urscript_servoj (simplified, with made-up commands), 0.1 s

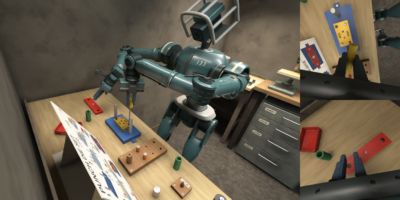R joints 75 65 -87 115 -139 76 84, 513 -340 100, 56 -27 -79, -44 -90 0, 18. L joints 94 3 -85 79 -87 95 -41, 451 -65 190, 1 -1 -100, -89 46 -1, 16. Torso joints 428. Base. Camera 832 463 594, -60 -62 -50, -76 64 11
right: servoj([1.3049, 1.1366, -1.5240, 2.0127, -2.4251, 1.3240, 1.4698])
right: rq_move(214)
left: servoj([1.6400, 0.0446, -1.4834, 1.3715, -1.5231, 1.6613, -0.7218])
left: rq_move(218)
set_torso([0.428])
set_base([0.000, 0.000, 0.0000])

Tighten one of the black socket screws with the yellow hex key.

right: servoj([1.3050, 1.1362, -1.5239, 2.0118, -2.4246, 1.3236, 1.4694])
left: servoj([1.6339, 0.0446, -1.4786, 1.3705, -1.5296, 1.6642, -1.2124])
left: rq_move(254)
